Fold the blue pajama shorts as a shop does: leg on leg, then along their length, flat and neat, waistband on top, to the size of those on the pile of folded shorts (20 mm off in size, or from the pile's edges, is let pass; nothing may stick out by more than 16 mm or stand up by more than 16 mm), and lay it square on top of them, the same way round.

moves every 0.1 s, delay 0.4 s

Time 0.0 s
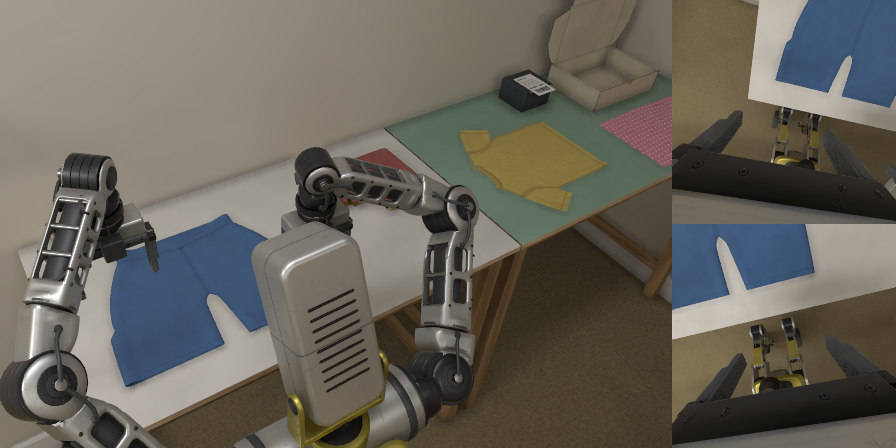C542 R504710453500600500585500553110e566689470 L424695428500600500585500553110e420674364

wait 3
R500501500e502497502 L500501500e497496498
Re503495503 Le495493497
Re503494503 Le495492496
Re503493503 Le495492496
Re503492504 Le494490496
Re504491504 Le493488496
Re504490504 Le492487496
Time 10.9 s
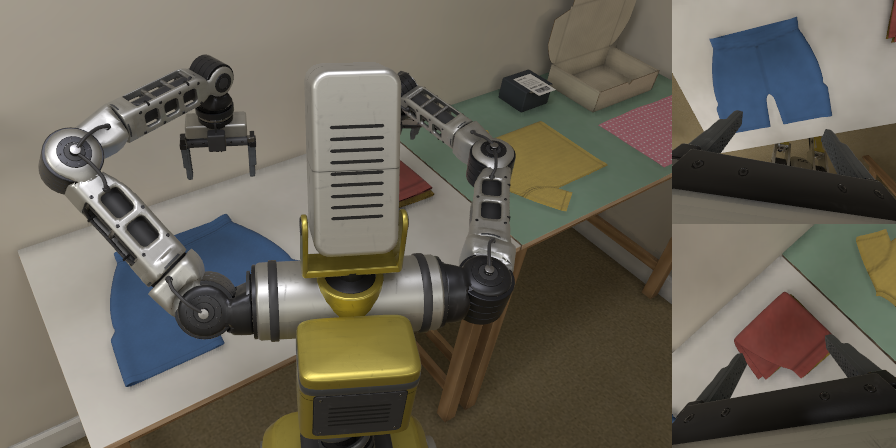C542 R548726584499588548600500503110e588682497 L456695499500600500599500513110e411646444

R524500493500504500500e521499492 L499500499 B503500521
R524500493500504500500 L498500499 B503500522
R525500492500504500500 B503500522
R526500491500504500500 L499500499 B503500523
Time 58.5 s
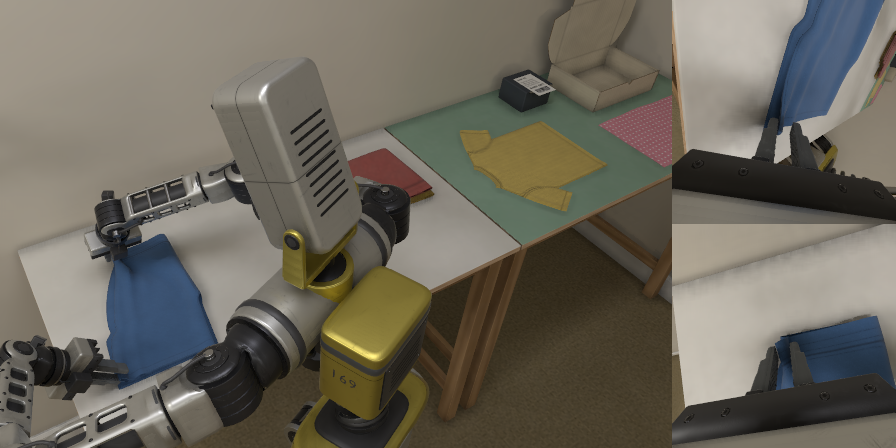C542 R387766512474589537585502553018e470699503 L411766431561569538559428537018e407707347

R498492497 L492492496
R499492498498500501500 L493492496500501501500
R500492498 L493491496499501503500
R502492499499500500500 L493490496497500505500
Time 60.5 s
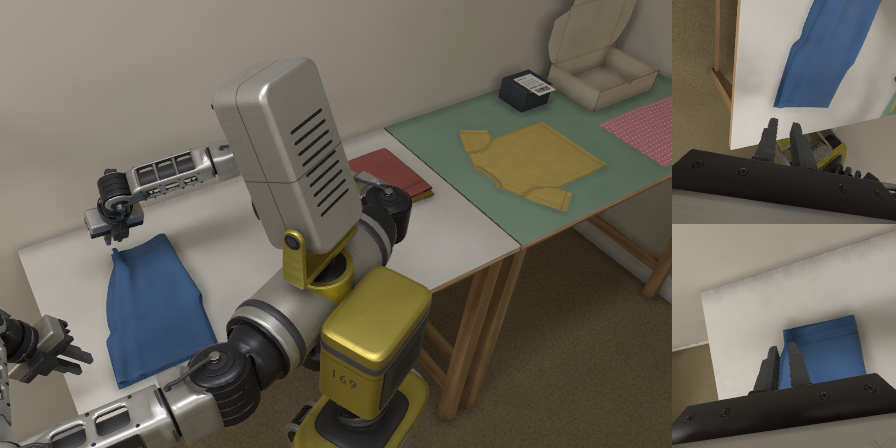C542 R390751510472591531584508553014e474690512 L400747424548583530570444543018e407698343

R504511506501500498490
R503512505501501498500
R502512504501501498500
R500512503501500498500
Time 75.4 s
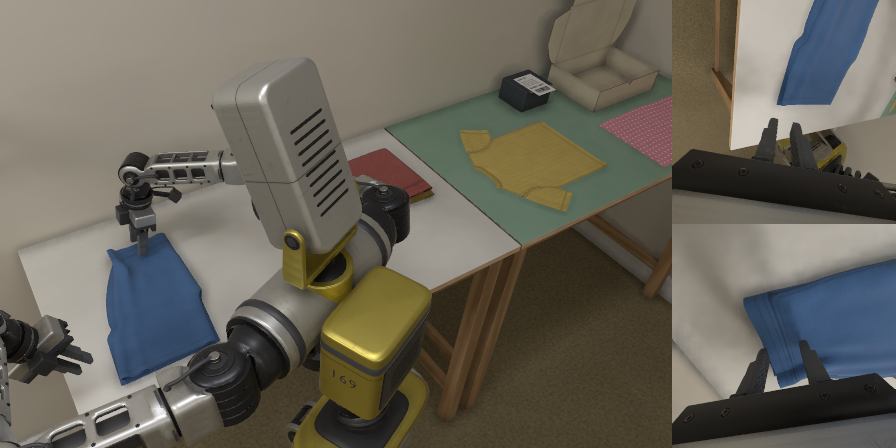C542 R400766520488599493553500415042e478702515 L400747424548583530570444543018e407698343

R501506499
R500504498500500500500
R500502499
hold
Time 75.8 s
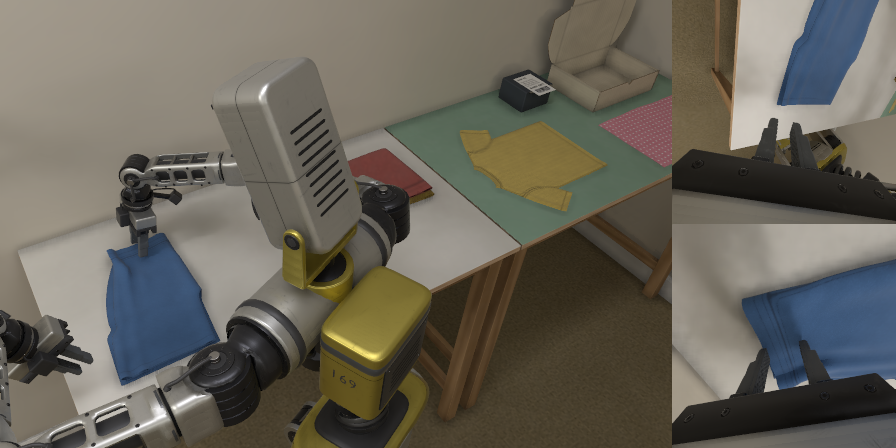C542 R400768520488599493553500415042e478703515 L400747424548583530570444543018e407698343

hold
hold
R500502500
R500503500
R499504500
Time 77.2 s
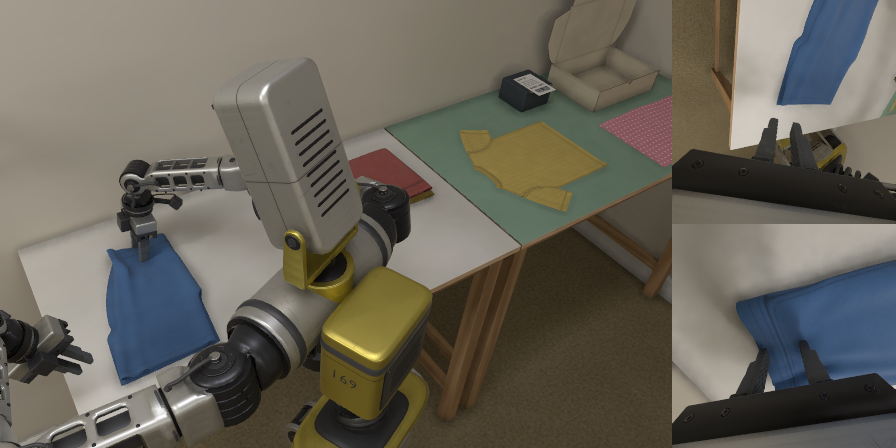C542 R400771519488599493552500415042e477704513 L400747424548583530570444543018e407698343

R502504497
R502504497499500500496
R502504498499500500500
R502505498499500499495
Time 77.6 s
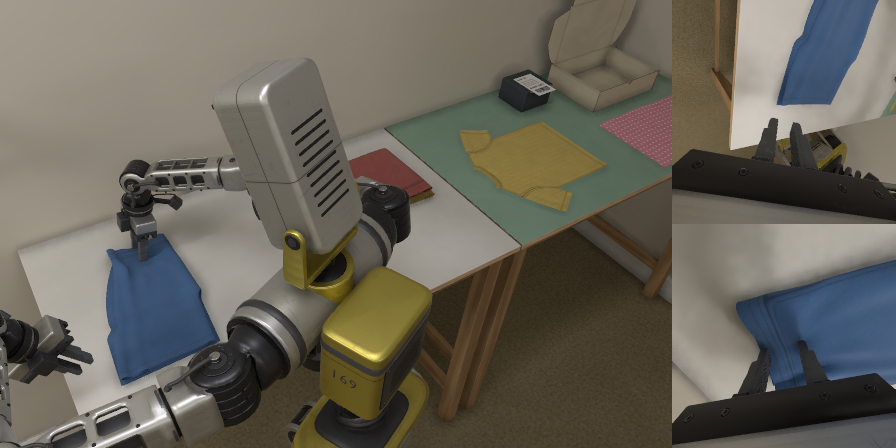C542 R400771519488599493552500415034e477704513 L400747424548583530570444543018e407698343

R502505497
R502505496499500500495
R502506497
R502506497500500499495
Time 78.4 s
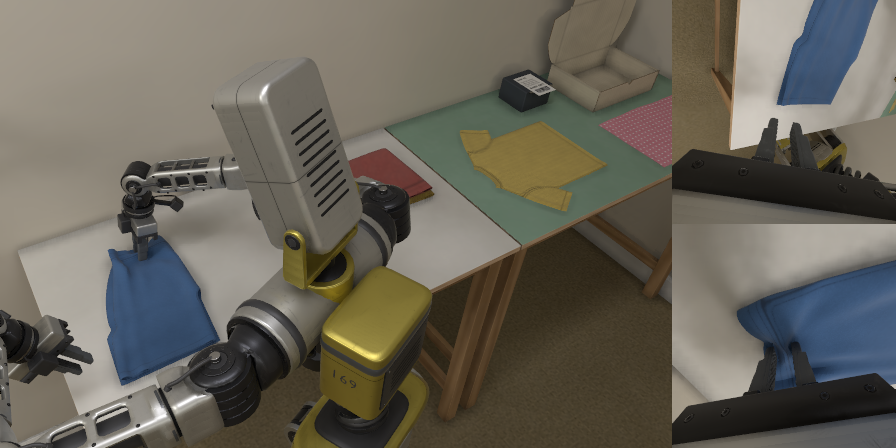C542 R400771518487599493552500415018e478704515 L400747424548583530570444543018e407698343

R503506497
R503506497500500499496
hold
R503507498499500499495
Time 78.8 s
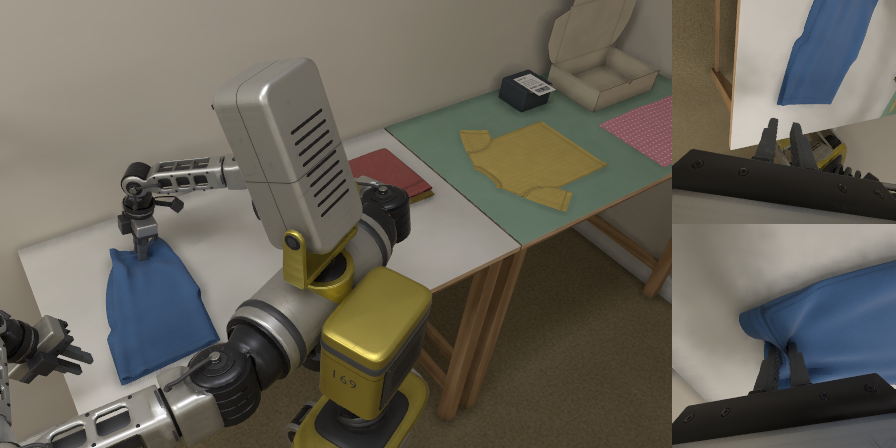C542 R401771517488599493552500415014e478704515 L400747424548583530570444543018e407698343

R503507497499499499495
R503506497
hold
hold
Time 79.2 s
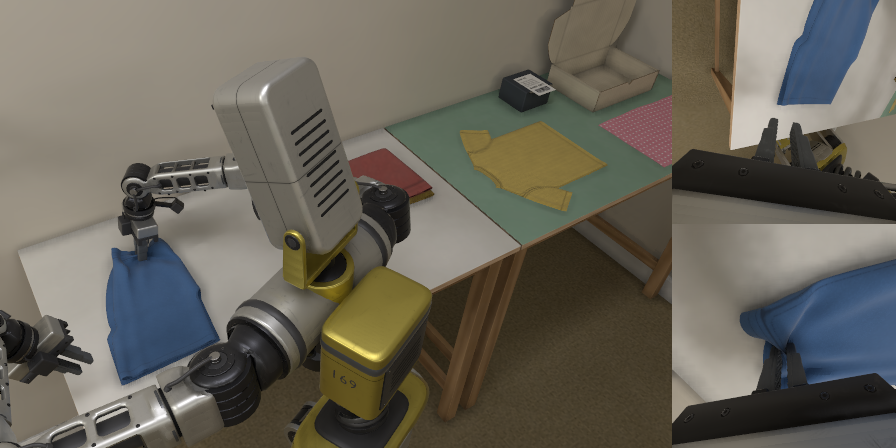C542 R401771516488599493552500415008e479704516 L400747423548583530570444543018e407698343

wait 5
R501501499
R502502498
R503500497500500500500
R504495497
R504490496501500500500
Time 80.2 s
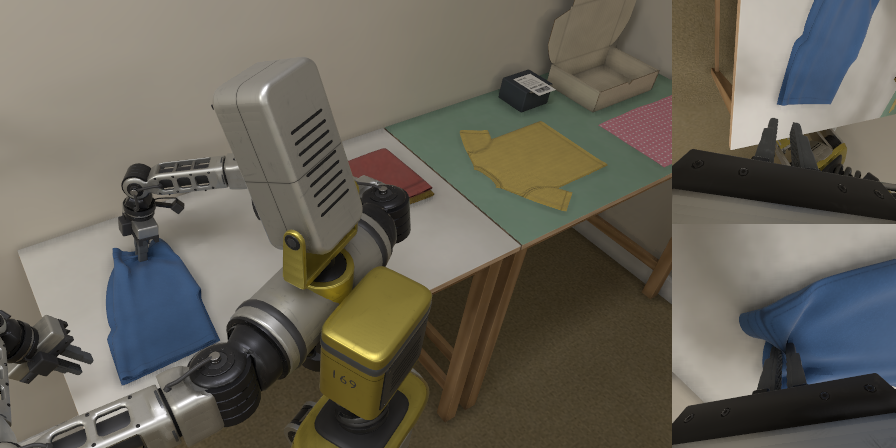C542 R402771516488599493553500415008e479704516 L400747424548583530570444543018e407698343

R504486494502500501500
R505483492502500501500
R506480490502500501500
R508478487503500502500
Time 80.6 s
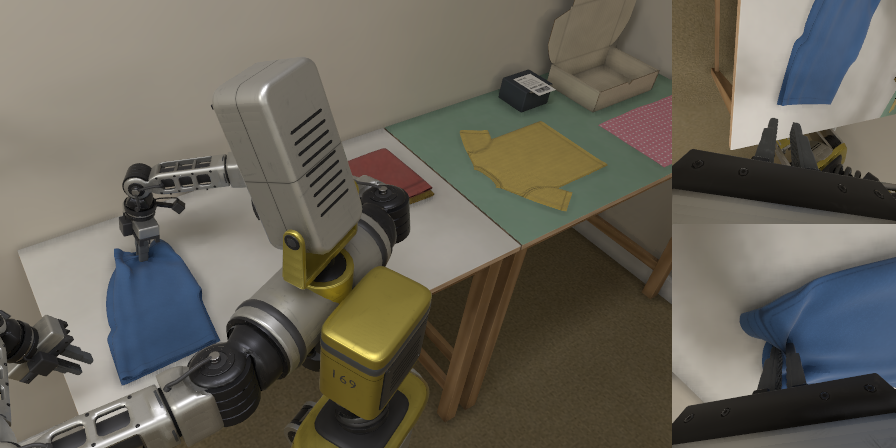C542 R403769515488599493553500415007e480704518 L400747424548583530570443543018e407698343

R510477484504500502500
R512476482504500502500
R513476479504500502500
R514477478504500502500
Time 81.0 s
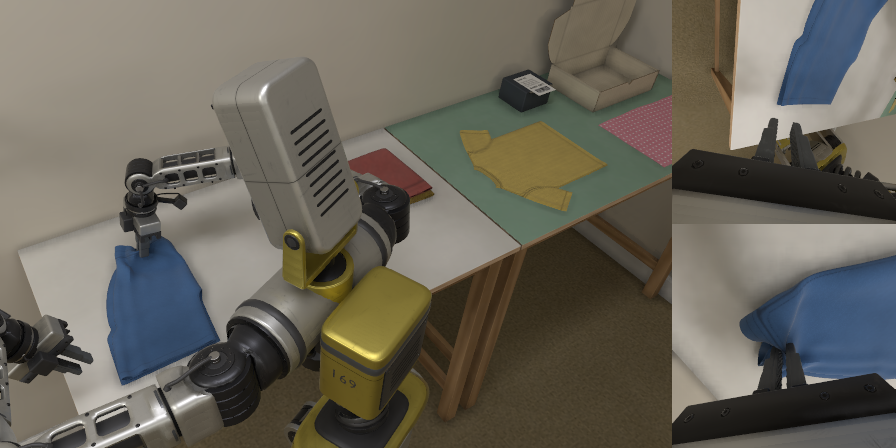C542 R405762512486599496553504415007e483699522 L400747424548582530570443543018e407698343

R514478477504500502500
R514480476504500502500
R514483477504500502500
R513486478504500502500
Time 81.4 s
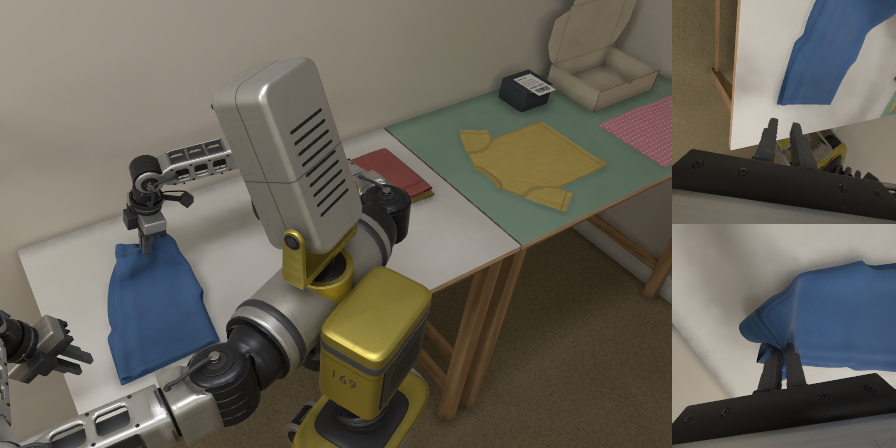C542 R410752504482598502552511415007e488693526 L400747424548582530570443543018e407698343

R512488480503500501500
R511491482502500501500
R509493484502500501500
R508495487
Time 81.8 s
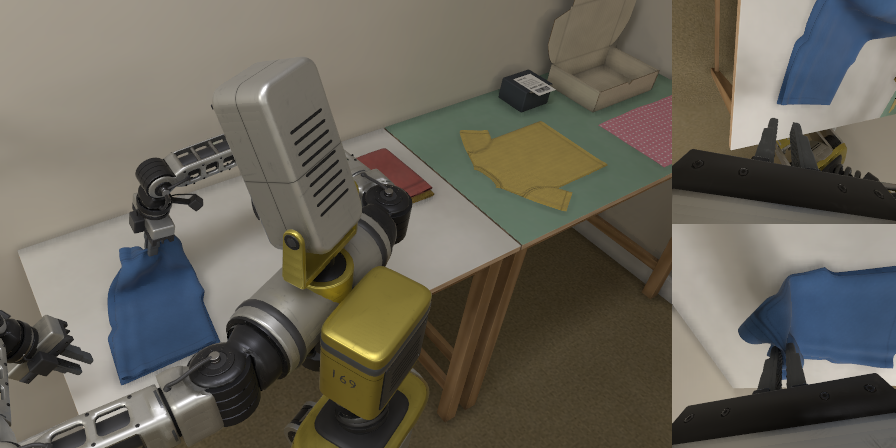C542 R416743493478597508552519416007e489687527 L400747424548582530570443543018e407698343

R506497490
R504498493
R503499495
hold
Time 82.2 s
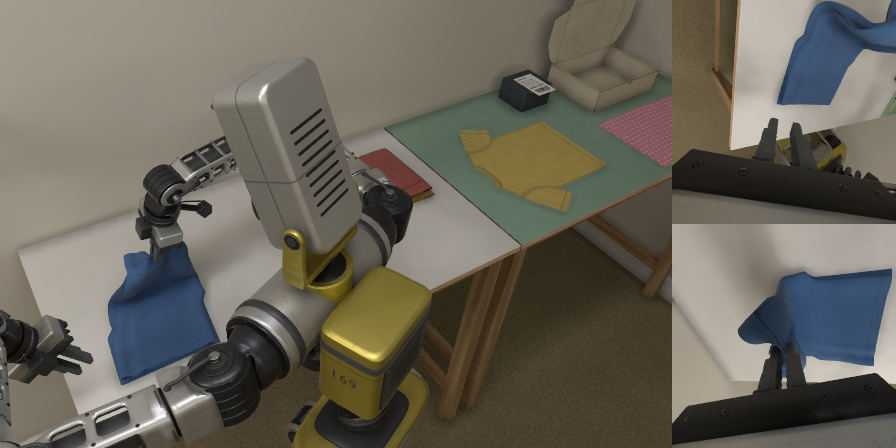C542 R421738486476596512551523417007e488684527 L400747424548583530570443543018e407698343

hold
hold
hold
R500500500501500500500
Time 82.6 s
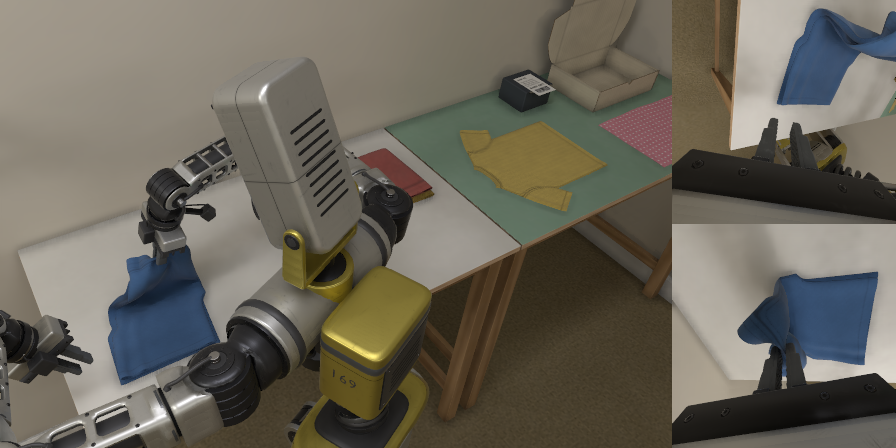C542 R423737482476596513551523417007e488684526 L400747424548583530570443543018e407698343

hold
R499500501
R498500502 B498500500
R497500502 B496500500
R496499503 B494500500
R494499504 B492500500
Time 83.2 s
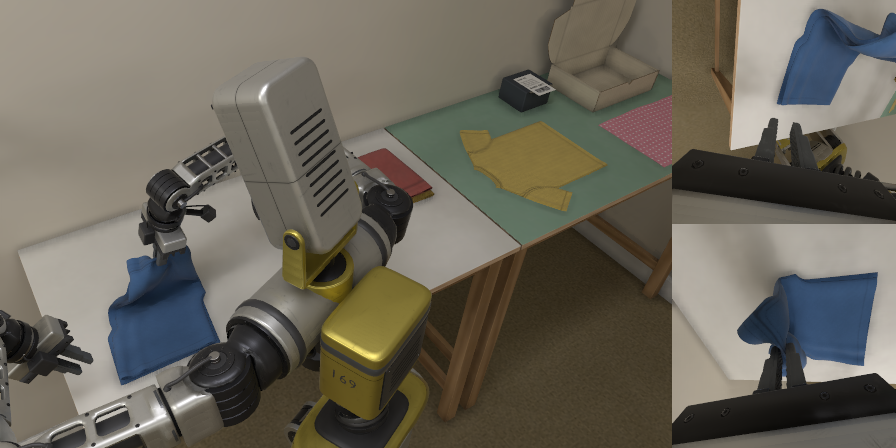C542 R424737482476596513551524417007e488683526 L400747424548583530570444543018e407698343

R492500505 B491500500
R491500506500500501500 B489500500
R490500507 B488500500
R489500508 B486500500
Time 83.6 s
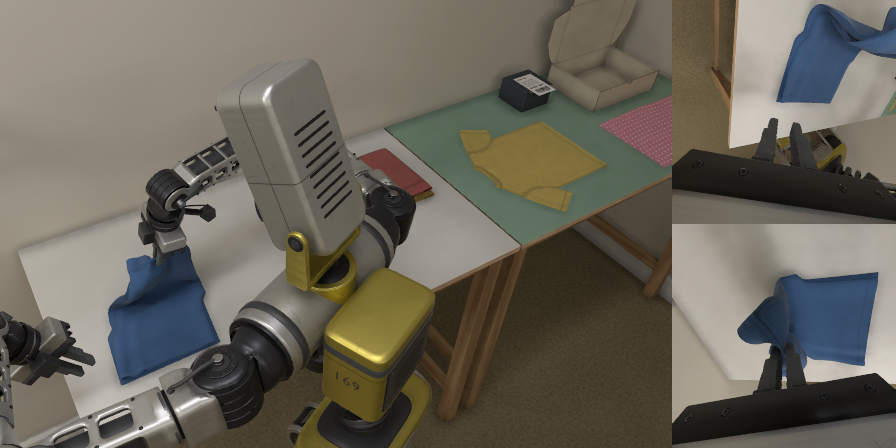C542 R423737482476596513551524417007e489683525 L402747422548583530570443543018e408698342

R488500509 B485500500
R488500509 B485500499
R488499509 B485500499
R487500509 B484500500
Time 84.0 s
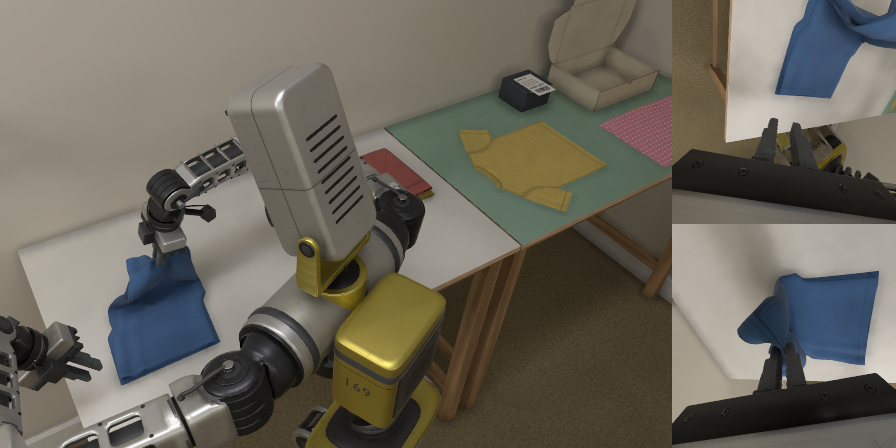C542 R423737482476596513551524417007e492684521 L406747420548583530570444543018e412698340

R487500509 B484500500
R488499508 B485500500
R488500509 B486500500
R489500508 B486500500
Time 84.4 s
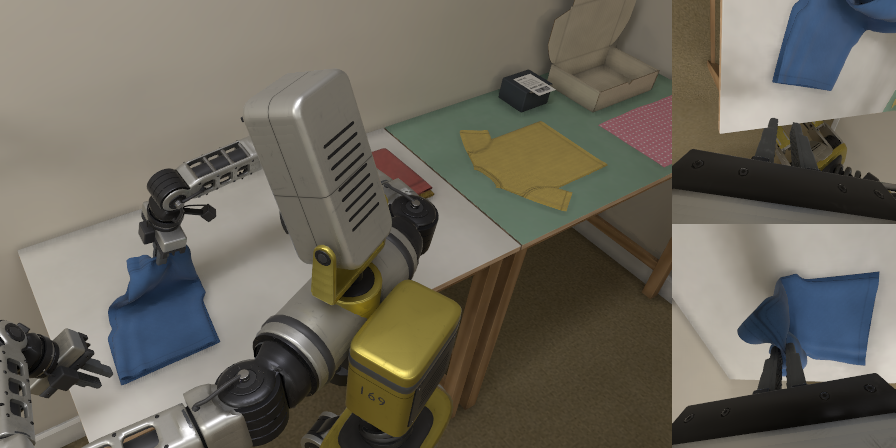C542 R423737483476596513551524417007e496684516 L411747416548583530570444543018e418698336

R490500507 B487500500
R491499506 B488500500
R491500506 B490500500
R493500505 B491500500
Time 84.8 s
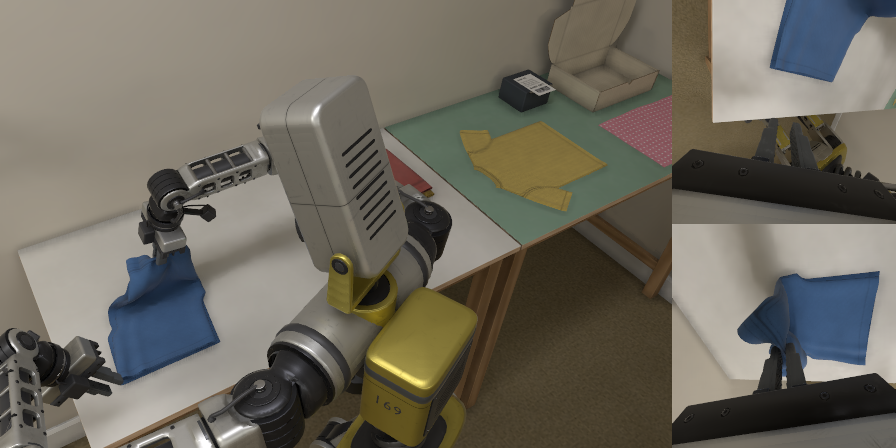C542 R423738483476596513551524417007e499685511 L417747412548583530570444543018e423698332

R494500504 B493500500
R496499503 B495500500
R498500502
R499500501
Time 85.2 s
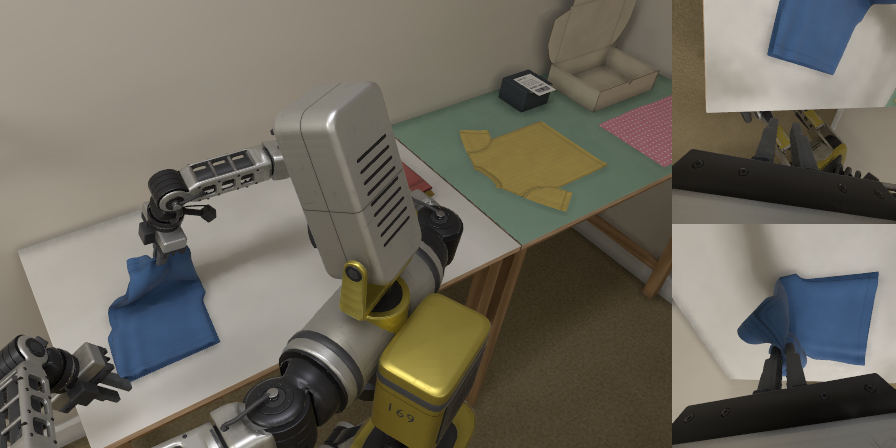C542 R423738482476596513551524417007e502685506 L421747409548583530571444543018e428698329

hold
hold
hold
hold
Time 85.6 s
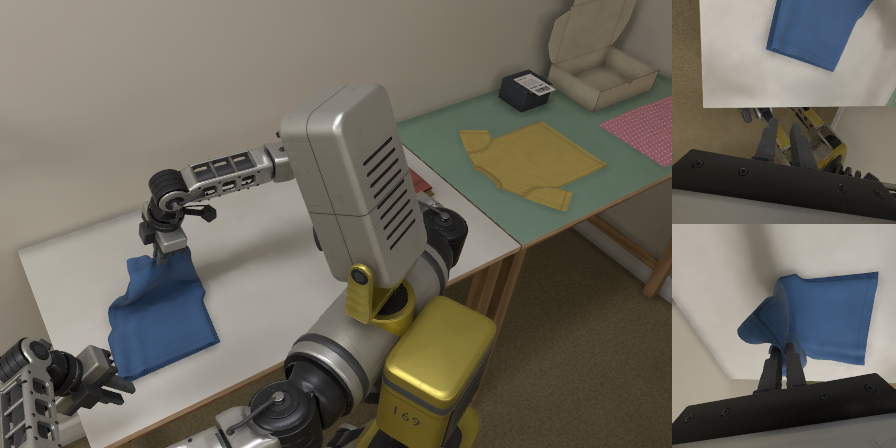C542 R423737482476596513551524417007e503686504 L422747408548583530571444543018e429698328

R502502497
R504504494501499501500
R505505493
R505506493501500500500
R505508491502500501500
R506510489502500501500
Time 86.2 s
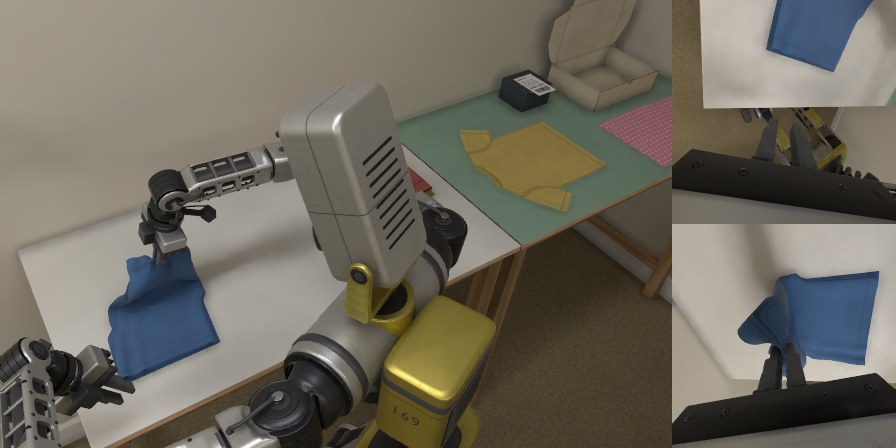C542 R424738482476596513551524417007e503686504 L422747408548583530570444543018e429698328

R507511489503500502500
R507512488504500503500
R508512487506500503500
R508512486507500503500
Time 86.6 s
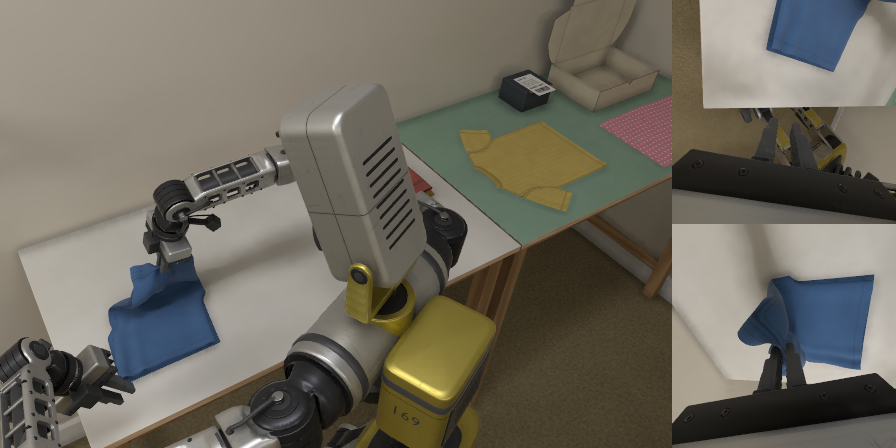C542 R426741478474595515551527418007e504687505 L422747408548583530570443543018e429698328

R509513486507500504500
R509514486508500505500
R509514485509500505500
R510515484509500505500
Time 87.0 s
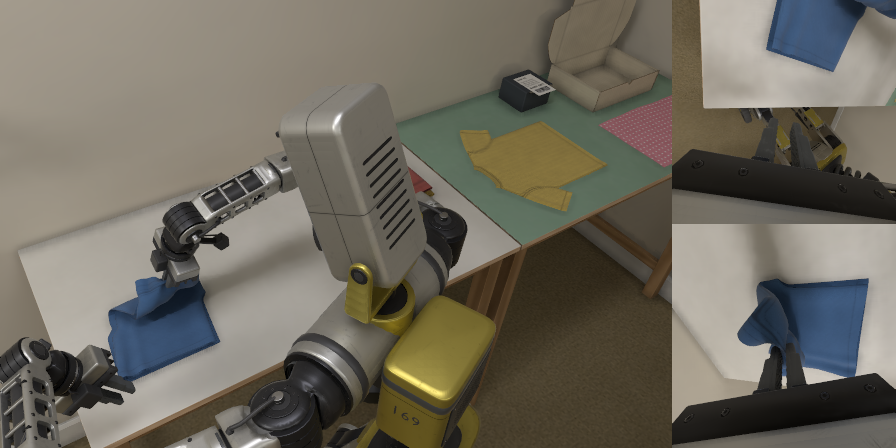C542 R429745474471594520550533420007e503688504 L422747408548583530570444543018e429698328

R510515485509500505500
R509514485508500505500
R508513485507500505500
R509513486507500504500
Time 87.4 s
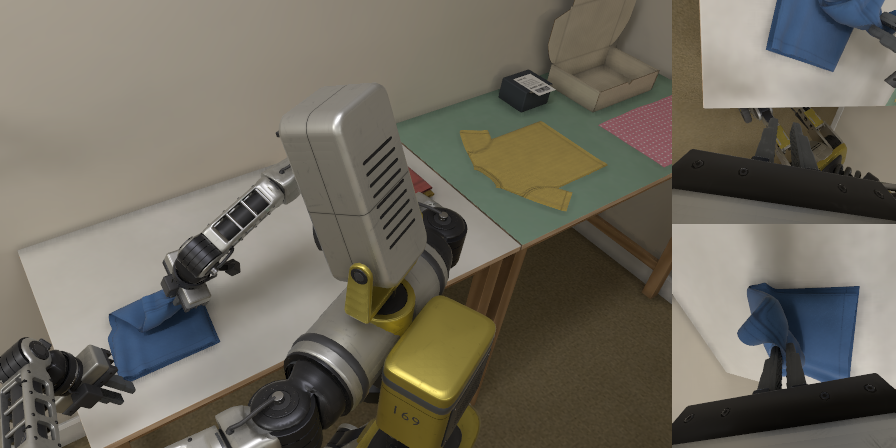C542 R433752467464587532547547425007e501690502 L422747408548583530570444543018e429698328

R509513487506500503500
R508512488505500503500
R507511489504500502500
R506510490503500501500
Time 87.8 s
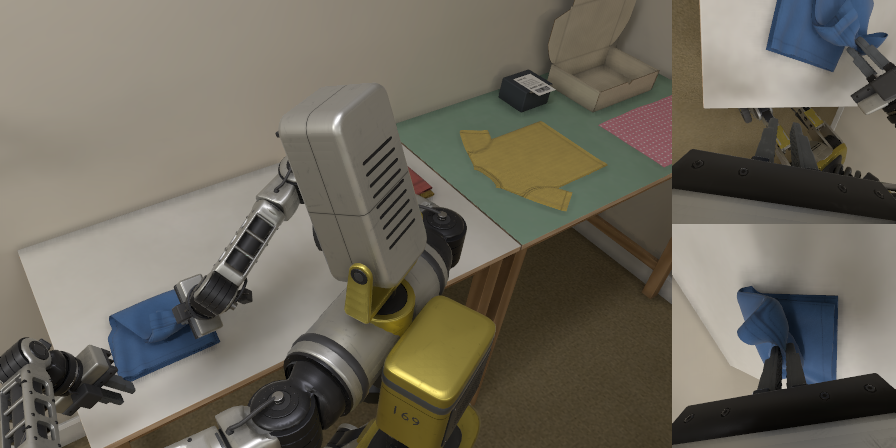C542 R437758460457580542542559431007e497693496 L422747408548583530570444543018e429698328

R505508491502500501500
R505507492
R504507493
R503505495
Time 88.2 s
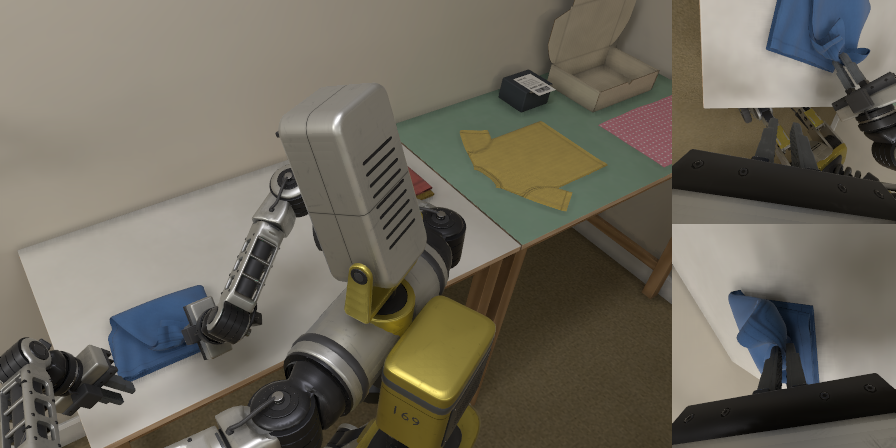C542 R441763456453574548540566436007e493697490 L422747408548583530570444543018e429698328

R502503498
R501501499
hold
R500500500500501500500
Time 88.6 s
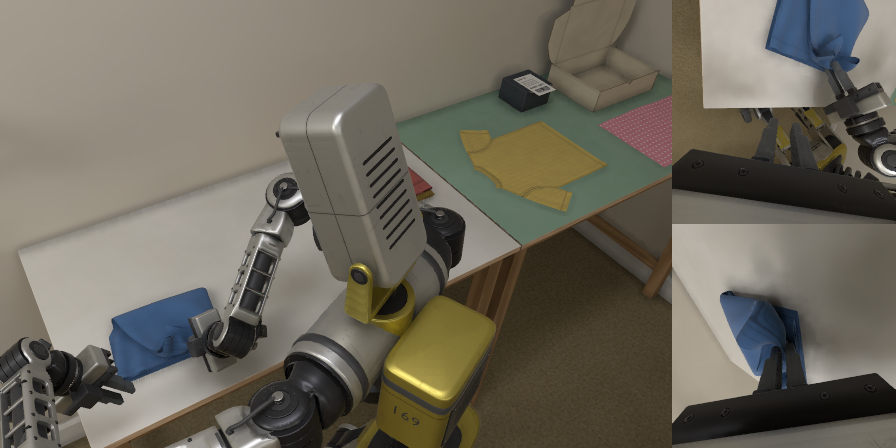C542 R443767452452573549539568438007e492699487 L422747408548583530570444543018e429698328

hold
hold
R500498501500500500514
R499496503500500500515
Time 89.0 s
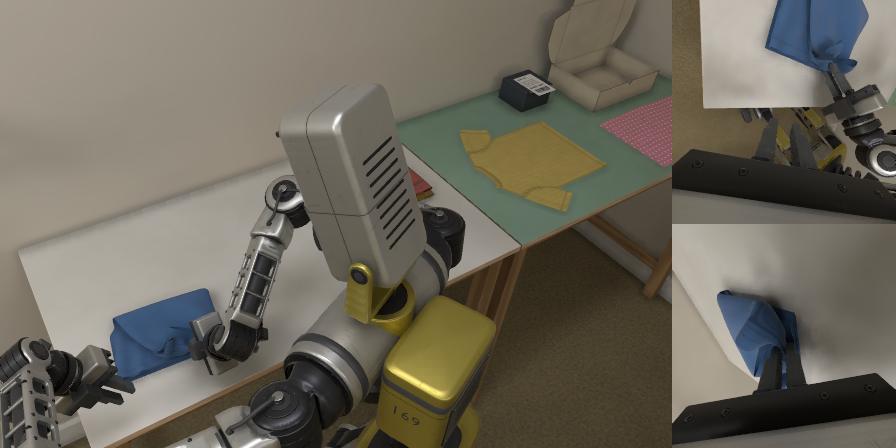C542 R444768451452573549539568438007e492700486 L422747408548583530570444543018e429698328

R498496504
R498497503501500500507
R499497502
R499498501
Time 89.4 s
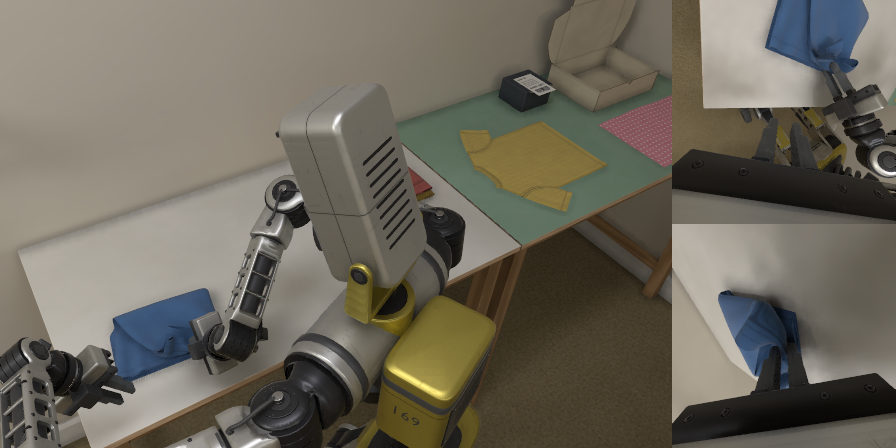C542 R443767451452572550538568438011e492700486 L422747408548583530570444543018e429698328

hold
hold
R501499499
R503499497
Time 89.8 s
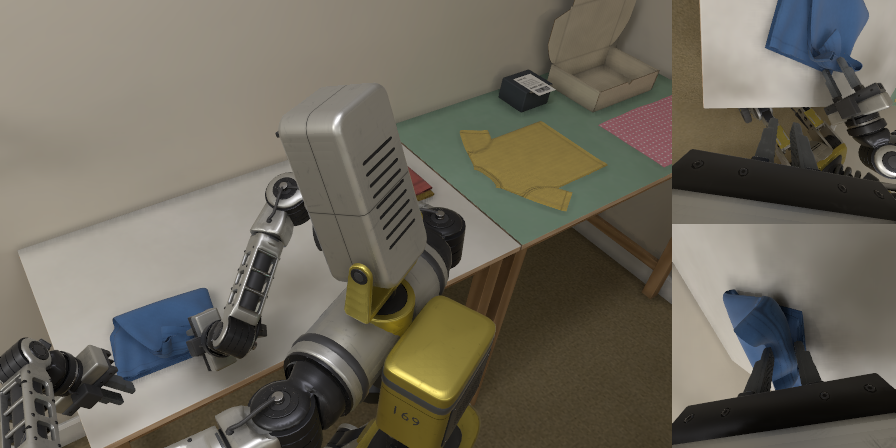C542 R443766452452572550538569438029e492699487 L422747408548583530570443543018e429698328

R504498493
R506497491
R507496489
R507495489
R507494489
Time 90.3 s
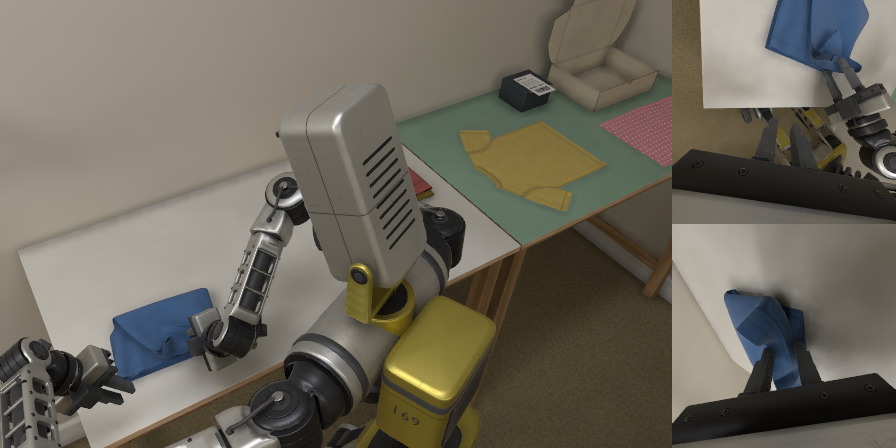C542 R443765452452572551538569438029e492698487 L422747408548583530570444543018e429698328

R506494491
R505493493
R503493495500500499504
R502493497499497495500
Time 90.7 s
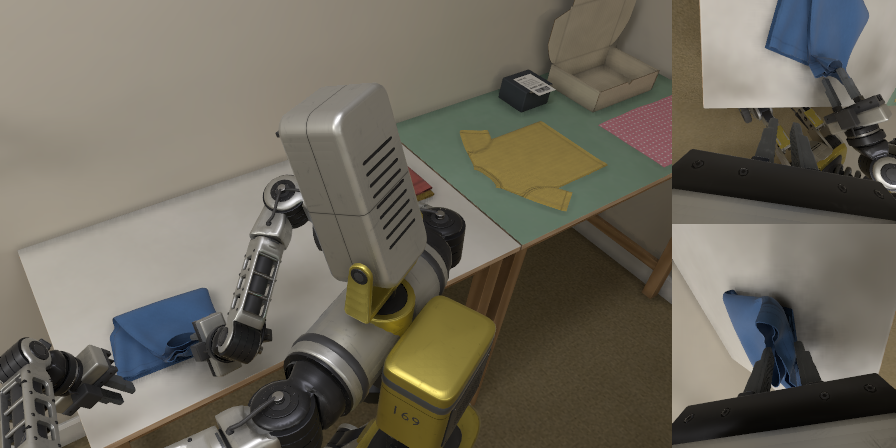C542 R446764448452572550538569438029e491698485 L422747408548583530570444543018e429698328

R501493498498494490504
R500492499497494488500
R500490500497494488504
R500488500497493489500
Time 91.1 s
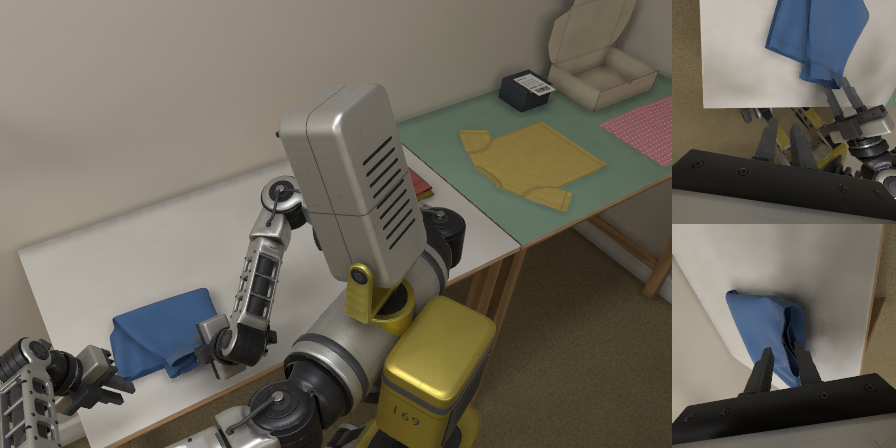C542 R448761444453572550539568438034e490697483 L422747408548583530570444543018e429698328

R499487500497493489504
R498486502497493488500
R498485502497493488504
R497483504497494488500
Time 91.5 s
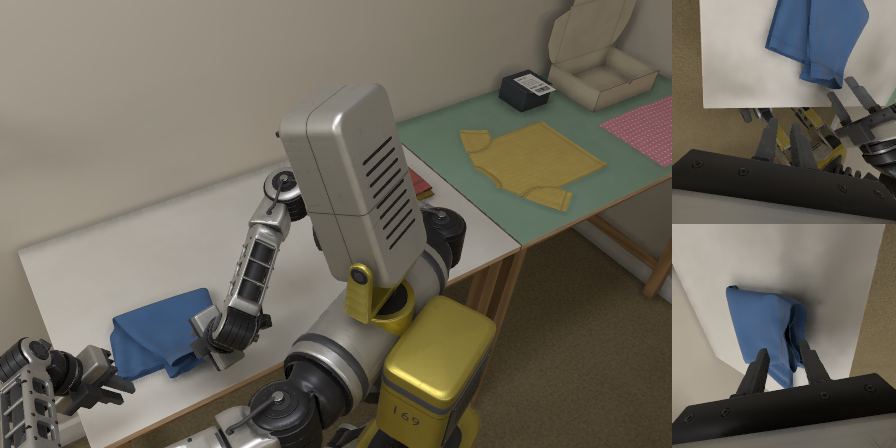C542 R449757443461581544555559440042e491694486 L422747408548582530570443543018e429698328

R496484505498494489500
R497490503499496494500
hold
hold
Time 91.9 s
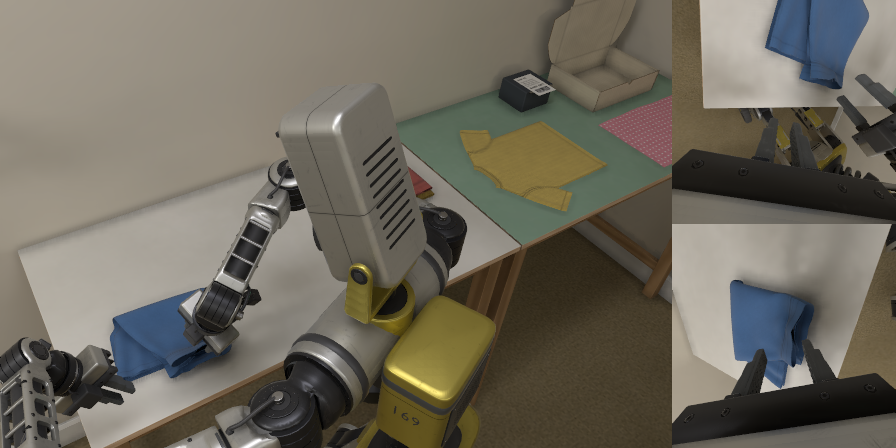C542 R448750444472589537570545445050e492690489 L422747408548583530570443543018e429698328

hold
R499501501499496498497 L498502507499500503500
R498501503498491495493 L495504514497501505504
R498501504497489494500 L494505518496502507500
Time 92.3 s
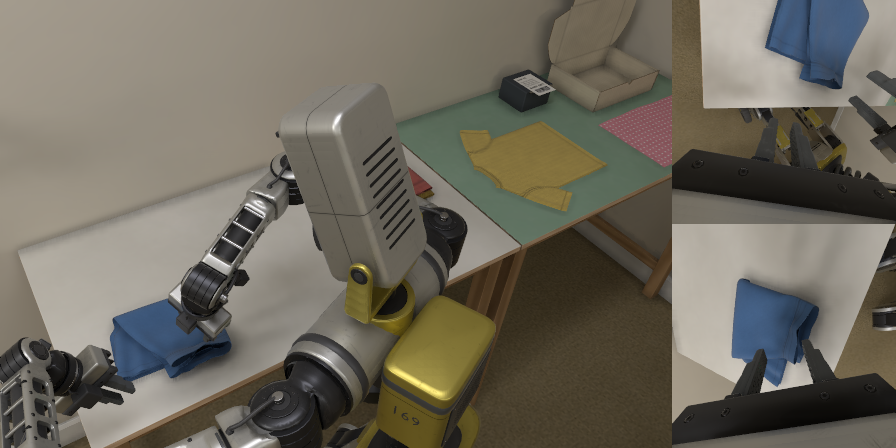C542 R447746445479592533578536449050e493687490 L422747408548583530570444543018e429698328

R498502504496488494495 L493505518496501507500
R497502503496487494500 L494506518497501508500
R497502503497487494495 L494506519496502508500
R497502503497486494500 L493507519496502508500
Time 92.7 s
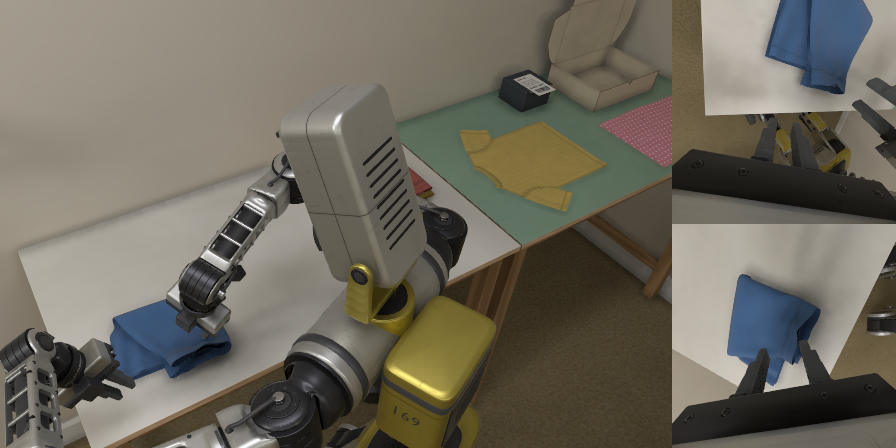C542 R446746446481593530583532455043e493687491 L421748412544586527574448544022e428698331

R498503504496485493495 L493508518496501509500
R498503504496485492500 L494508517496501510500
R498503504496485493495 L495508517495502509500
R498504503496486494500 L495508517496501508500
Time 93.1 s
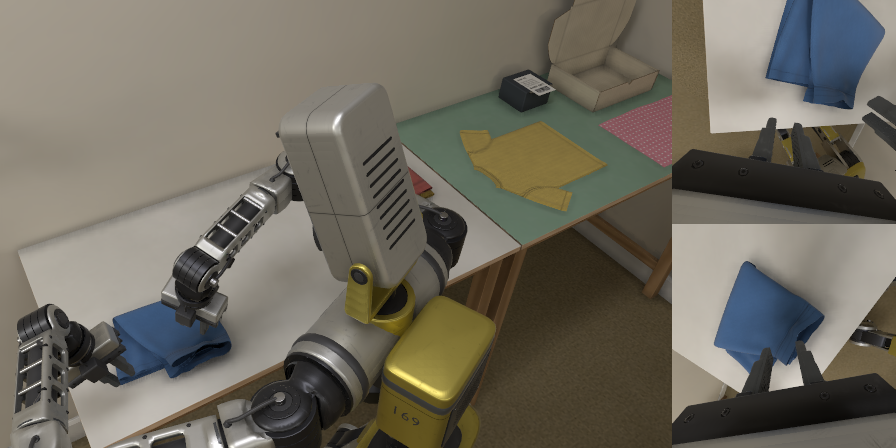C542 R445747447485596522593521471033e495688494 L418751421534592520580460545022e424698340

R498505504496486496495 L496509517496500508500
R497506504496487497500 L497510516496500507500
R497507504497488497495 L497510516496500506500
R497508504497488497500 L497510515497500506500
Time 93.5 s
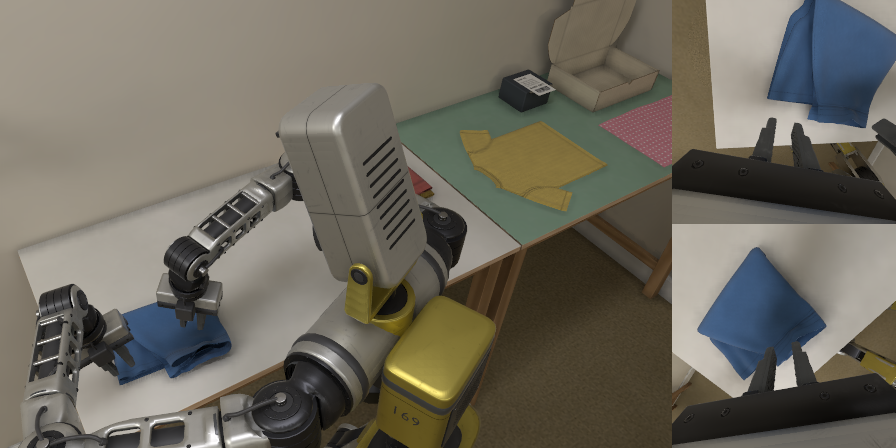C542 R444748449492599513599510493023e496690496 L415755428522597513586474545022e422698350

R498508504497487497496 L497510513497500507500e500497520
R498508503497488497500 L498510511496500507500
R499509501497488497500 L498510509497500506500
R499509500497489498500 L499511505497500505500
